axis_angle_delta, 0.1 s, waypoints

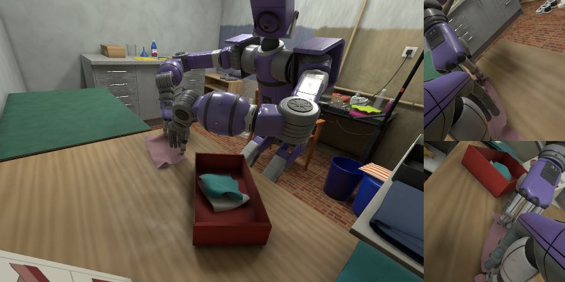R 468 -126 33, 3 -1 -100, 28 96 0, 0, tips 12 36 124, 21 49 125, 3 49 125, -13 47 122. L 494 -1 36, 3 -1 -100, 21 98 0, 35, tips 15 -21 124, 21 -71 126, 3 -71 125, -13 -72 122. Base. Camera 792 568 406, -55 -70 -46, -81 58 8

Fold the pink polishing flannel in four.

right position: 0.0 0.0 0.0; rotation: -0.08 0.58 -0.81 0.2; thumb: 0.5 1.9 -0.7; index: -0.1 -1.1 -0.5; middle: 0.1 -0.5 -0.3; ring: 0.0 0.0 0.0
left position: 0.0 0.0 -0.2; rotation: -0.49 -0.22 0.84 0.9; gripper: 3.6; thumb: 0.0 0.0 0.0; index: 0.0 0.0 0.0; middle: 0.0 0.0 0.0; ring: 0.0 0.0 0.0
base: 0.0 0.0 0.0
